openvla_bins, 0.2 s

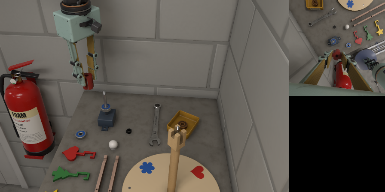R -205 -72 967, 0 78 62, -65 47 -60, 39. Base. Camera 756, 0 -78 -62

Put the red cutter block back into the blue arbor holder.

154 126 121 128 128 128 43 128 128 128
